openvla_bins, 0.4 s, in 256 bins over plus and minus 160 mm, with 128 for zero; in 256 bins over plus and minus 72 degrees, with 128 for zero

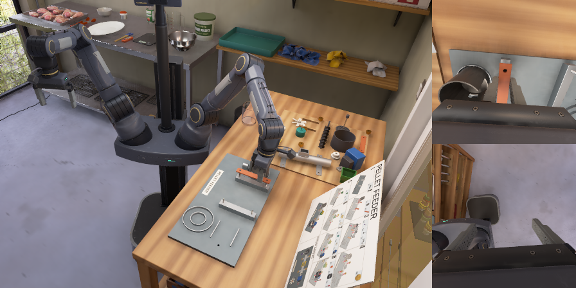R -602 -155 1207, -5 78 62, -100 -8 2, 110. L 173 124 1203, -6 78 62, -43 54 -72, 22. Base. Camera 910, 5 -78 -62

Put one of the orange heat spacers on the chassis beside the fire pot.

128 128 128 128 128 128 255 128 133 130 128 128 128 1 128 128 128
